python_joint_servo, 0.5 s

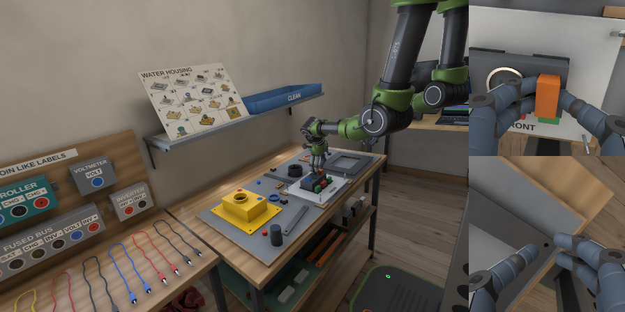R joints 41 -10 96 40 -81 94, 362 -380 106, 0 0 -100, -77 -64 0, 16, tips 0 -17 145, 12 16 147, -12 16 147. L joints -22 3 78 34 -70 103, 445 24 82, 1 9 -100, 0 -100 -9, 15, tips 0 17 143, 12 -15 146, -12 -15 146. Torso joints 828. Base. Camera -70 932 586, 74 -58 -35, -66 -74 -16
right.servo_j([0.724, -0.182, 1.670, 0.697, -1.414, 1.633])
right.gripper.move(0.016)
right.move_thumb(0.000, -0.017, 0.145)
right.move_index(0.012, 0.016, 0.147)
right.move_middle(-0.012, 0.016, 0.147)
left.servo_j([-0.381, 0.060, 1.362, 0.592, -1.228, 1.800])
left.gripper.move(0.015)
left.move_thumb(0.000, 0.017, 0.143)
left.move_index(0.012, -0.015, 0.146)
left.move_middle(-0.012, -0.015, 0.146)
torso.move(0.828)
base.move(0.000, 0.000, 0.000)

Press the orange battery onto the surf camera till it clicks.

right.servo_j([0.723, -0.182, 1.675, 0.697, -1.417, 1.636])
right.gripper.move(0.017)
left.servo_j([-0.378, 0.055, 1.365, 0.591, -1.234, 1.800])
left.move_thumb(0.000, 0.018, 0.143)
left.move_index(0.012, -0.016, 0.146)
left.move_middle(-0.012, -0.016, 0.146)
torso.move(0.827)
